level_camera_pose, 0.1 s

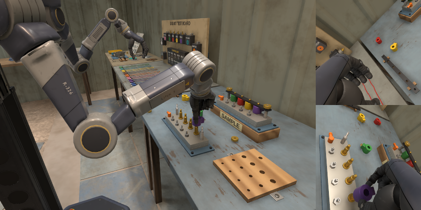R 123 325 599, 0 100 0, 34 0 94, 14, tips 15 27 124, 15 68 125, 7 45 63, -10 42 56, -22 42 51. L -115 174 1055, 0 100 0, -99 0 -15, 39, tips 15 -20 124, 21 -75 125, 4 -74 125, -12 -75 122, -27 -77 109. Base. Camera 425, -2 41 91, 100 5 0
R531581400500600500534500594014t500500500i500500500m500500500r500500500l500500500 L471544514500600500401500485039t500500500i500500500m500500500r500500500l500500500 B500500500

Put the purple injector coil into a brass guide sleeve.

R531583400500600500534500594000t501516495i502484495
